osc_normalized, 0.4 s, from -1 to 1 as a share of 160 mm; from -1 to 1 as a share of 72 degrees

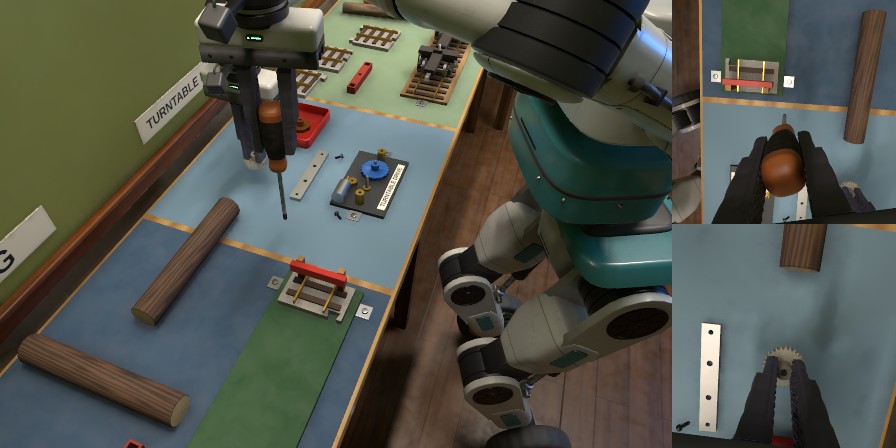R 590 -90 868, 1 0 -100, 91 -42 1, 13. L 521 120 1055, 0 0 -100, 98 -18 0, 29. Base. Camera 450 640 1455, -1 -68 -73, -100 3 -2

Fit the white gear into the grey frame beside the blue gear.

[-0.494, 0.101, 0.075, 0.000, -0.004, 0.014, 1.00, 0.000, 0.000, 0.000, 0.000, 0.000, 0.000, 1.00, 0.000, 0.000, 0.000]
